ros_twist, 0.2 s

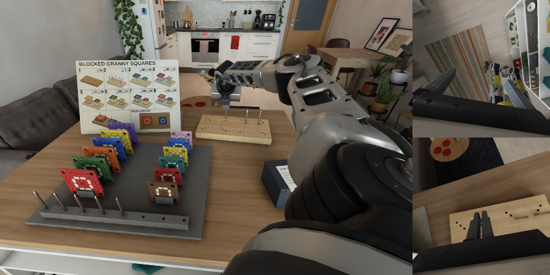R 477 -732 99, 26 -51 -82, -89 -45 0, 5. L 290 330 241, 0 0 -100, 0 -100 0, 110. Base. Head -53 34. Camera 93 -71 449, 49 -66 -56, -80 -60 0

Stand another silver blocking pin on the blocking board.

right_twist: {linear: {x: 0.003, y: 0.002, z: -0.016}, angular: {x: 0.00, y: 0.00, z: 0.00}}
right_gripper: {position: 0.000}
left_twist: {linear: {x: 0.000, y: 0.000, z: 0.000}, angular: {x: 0.00, y: 0.00, z: 0.00}}
left_gripper: {position: 0.110}
cmd_vel: {linear: {x: 0.000, y: 0.000}, angular: {z: 0.00}}
head: {pan: 0.00, tilt: 0.00}
